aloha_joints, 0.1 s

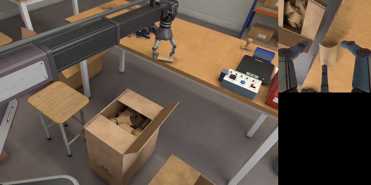R joints -40 241 241 0 -90 0, 758 589 798, 0 0 -100, 77 64 0, 97, tips 0 -57 147, 49 28 147, -49 28 147. Torso joints 565. Camera 431 -339 1392, 18 71 -68, 98 -17 7
[-0.694, 0.241, 0.241, -0.001, -1.574, 0.000, 0.68, 0.000, -0.057, 0.147, 0.049, 0.028, 0.147, -0.049, 0.028, 0.147, 0.565]

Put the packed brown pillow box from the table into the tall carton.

[-0.667, 0.254, 0.254, -0.003, -1.571, -0.028, 0.69, 0.000, -0.057, 0.146, 0.049, 0.029, 0.147, -0.049, 0.029, 0.147, 0.565]
